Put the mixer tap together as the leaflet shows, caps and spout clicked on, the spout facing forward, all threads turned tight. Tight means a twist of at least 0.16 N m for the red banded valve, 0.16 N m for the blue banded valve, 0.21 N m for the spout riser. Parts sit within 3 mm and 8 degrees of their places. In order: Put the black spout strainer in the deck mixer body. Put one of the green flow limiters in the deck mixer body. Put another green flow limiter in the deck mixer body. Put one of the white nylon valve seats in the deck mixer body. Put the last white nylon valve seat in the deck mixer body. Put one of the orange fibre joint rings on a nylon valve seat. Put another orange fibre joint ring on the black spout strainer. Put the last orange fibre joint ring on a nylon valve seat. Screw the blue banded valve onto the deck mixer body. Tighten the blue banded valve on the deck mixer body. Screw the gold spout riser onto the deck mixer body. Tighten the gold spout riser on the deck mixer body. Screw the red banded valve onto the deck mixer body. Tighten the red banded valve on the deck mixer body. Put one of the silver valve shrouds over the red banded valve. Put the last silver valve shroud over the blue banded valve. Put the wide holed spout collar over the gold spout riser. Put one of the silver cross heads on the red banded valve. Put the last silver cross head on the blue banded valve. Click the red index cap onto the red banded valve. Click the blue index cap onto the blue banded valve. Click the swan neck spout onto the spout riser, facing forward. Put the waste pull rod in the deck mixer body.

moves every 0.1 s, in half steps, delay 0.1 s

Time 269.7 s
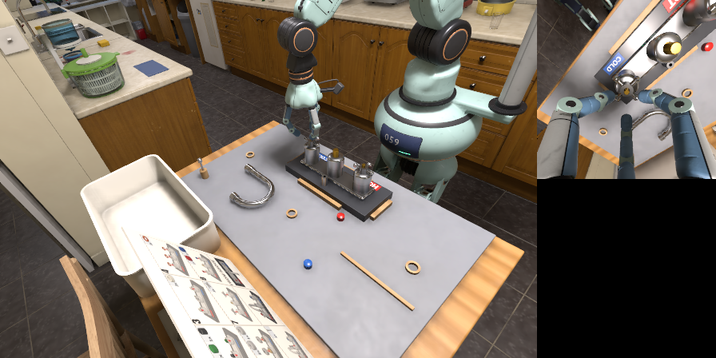C542 R511613424506600500442503418038t500473646i524514647m477513647e569494449

R506490484500508500500t500501500i498499499m502499499
R511482466502518502500t500504499i494496498m506496498
R517488446502528502500t500501500i499499500m501499500
R523502428502536502500t500503499i495497499m504498499
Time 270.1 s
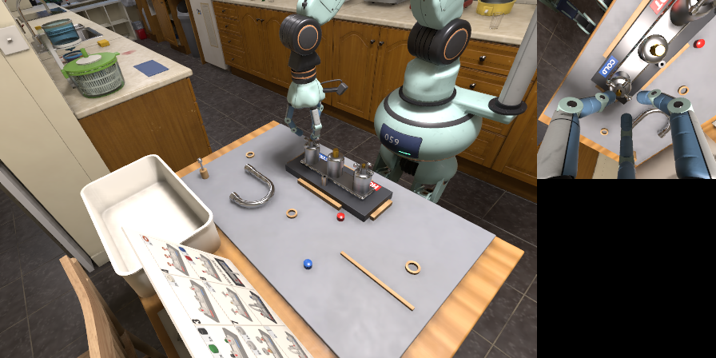C542 R513610417505600500432503426031t500475646i520512646m480511645e571494447

R527514414502542502500t500500501i500500501m500500501
R530522408500546502500t500504499i496498498m504498498
R530528406500548502500t500500501i499500500m500500501
R530530408500550502500t500503499i495497499m504498499
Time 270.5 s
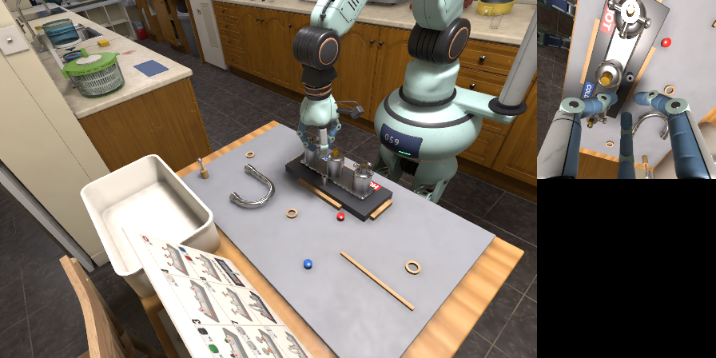C542 R519615398503600500412503453026t500478646i518510645m482510645e571497438

R530538410500550502500t500500501i501500501m500500501
R527546416500548502500t500499500i503502501m498501501
R523556426500546502500
R519562440498542502500t500499500
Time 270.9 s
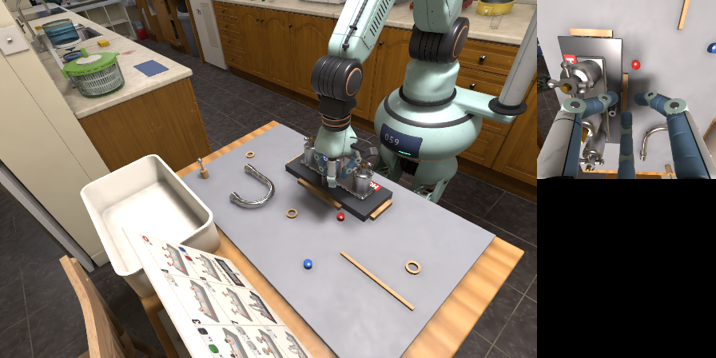C542 R525625379501600501401502489028t500477646i519511646m481511646e568504426

R513560460498536502500
R508556474498530502500
R504548488498522502500
R502538496498516500500
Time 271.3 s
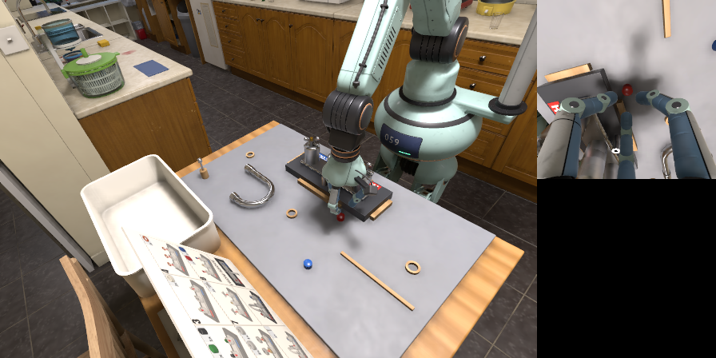C542 R527637372500600500401500512030t500477646i520512646m481511646e565511418

R502520500
R500506500
R500500500
hold
hold
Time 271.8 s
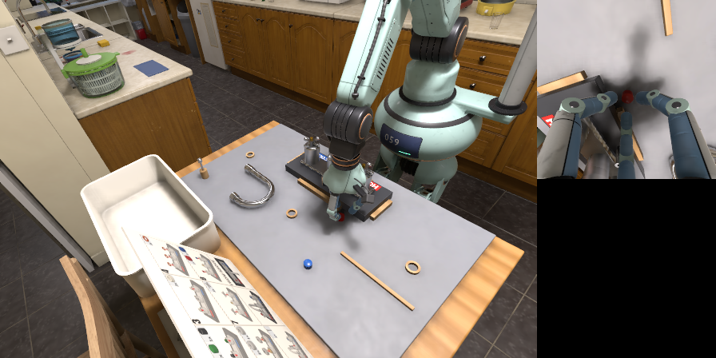C542 R527640372500600500401501515030t500477646i520512646m481511646e564513417

R498504502
R496508502500502502500
R496510500
R498508500
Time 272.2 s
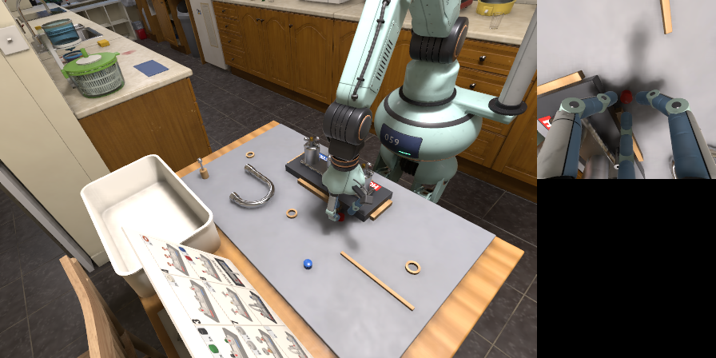C542 R526641373500600500401500516030t500477646i520512646m481511646e564513417

R500508500
R500508500
R500508500
R500508500
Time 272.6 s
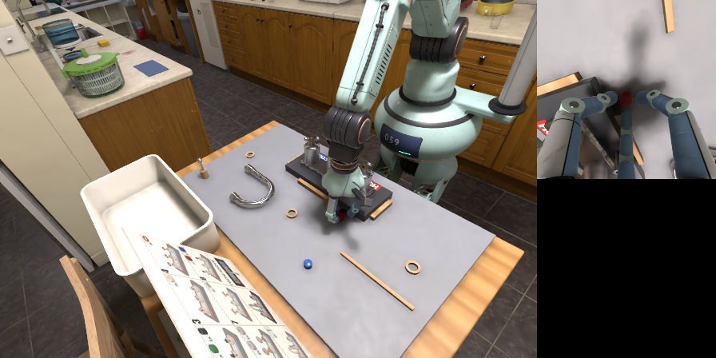C542 R526643372500600500401500516030t500477646i520512646m481511646e563514416

R500510500
R500508500
R500506500
R500506500
